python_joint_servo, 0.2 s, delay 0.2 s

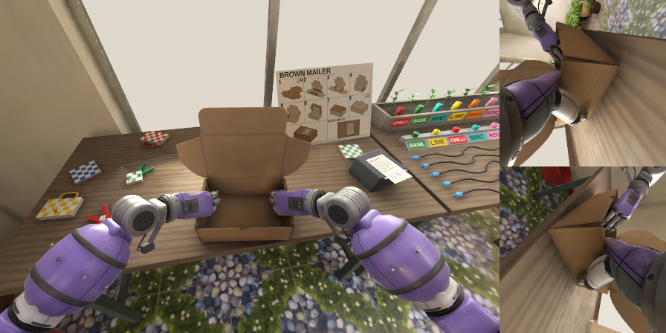R joints 37 34 -30 109 46 -50 -74, 511 -112 29, 70 -6 -71, 0 100 -9, 4, tips 15 39 123, 22 59 124, 3 58 124, -12 58 122. L joints 34 38 -27 109 53 -44 -75, 508 130 28, 69 2 -72, -5 100 -2, 6, tips 11 -37 123, 21 -57 124, 4 -59 124, -13 -59 121. Torso joints 444. Base. Head -1 45. Camera 159 -1 532, 71 -1 -70, -1 -100 0
right.servo_j([0.653, 0.598, -0.521, 1.903, 0.803, -0.874, -1.296])
right.gripper.move(0.004)
right.move_thumb(0.015, 0.039, 0.123)
right.move_index(0.022, 0.059, 0.124)
right.move_middle(0.003, 0.058, 0.124)
right.move_ring(-0.012, 0.058, 0.122)
left.servo_j([0.595, 0.657, -0.475, 1.898, 0.917, -0.760, -1.301])
left.gripper.move(0.006)
left.move_thumb(0.011, -0.037, 0.123)
left.move_index(0.021, -0.057, 0.124)
left.move_middle(0.004, -0.059, 0.124)
left.move_ring(-0.013, -0.059, 0.121)
torso.move(0.444)
base.move(0.000, 0.000, 0.000)
head.move(-0.010, 0.783)

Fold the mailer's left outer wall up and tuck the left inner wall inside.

right.servo_j([0.648, 0.603, -0.527, 1.887, 0.828, -0.837, -1.336])
right.gripper.move(0.000)
right.move_thumb(0.019, 0.065, 0.110)
right.move_index(0.021, 0.045, 0.119)
right.move_middle(0.004, 0.052, 0.121)
right.move_ring(-0.012, 0.057, 0.121)
left.servo_j([0.587, 0.657, -0.495, 1.848, 0.958, -0.693, -1.386])
left.gripper.move(0.000)
left.move_thumb(0.016, -0.047, 0.119)
left.move_index(0.020, -0.054, 0.122)
left.move_middle(0.004, -0.058, 0.124)
left.move_ring(-0.013, -0.058, 0.120)
torso.move(0.443)
